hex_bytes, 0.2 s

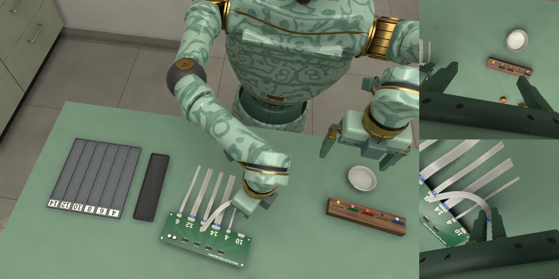R 95 747 281, -7 100 4, 61 1 79, 10. L 301 604 327, 0 100 0, 97 0 -24, 110. Camera 784, 1 85 52, 100 -1 0

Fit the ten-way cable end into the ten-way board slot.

7D27D87D87E377BAF2F3B800800800800800800000
